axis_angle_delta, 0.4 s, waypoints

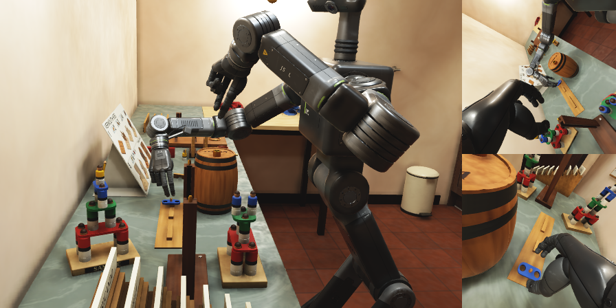R 483 -163 69, -21 1 -98, 3 100 0, 55, tips 15 12 124, 24 81 125, 6 82 125, -10 40 66, -21 39 60. L 359 241 421, 34 -11 -93, 3 99 -11, 35, tips 15 -22 124, 24 -72 126, 6 -72 125, -10 -40 66, -21 -39 60. Base. Camera 447 1211 602, -11 -95 -28, -99 10 5

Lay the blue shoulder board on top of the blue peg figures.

right position: 0.0 0.0 -3.6; rotation: -0.03 0.07 1.00 1.0; gripper: 3.9; thumb: 0.0 0.8 0.0; index: 0.0 -0.9 0.0; middle: 0.0 -0.9 0.0; ring: 0.0 -0.1 -0.1; little: -0.1 0.1 -0.1
left position: 0.0 0.1 0.0; rotation: 0.44 0.22 -0.87 0.4; thumb: 0.0 0.0 0.0; index: 0.0 0.0 0.0; middle: 0.0 0.0 0.0; ring: 0.0 0.0 -0.1; little: 0.0 -0.1 -0.1
base: -0.1 0.0 0.0
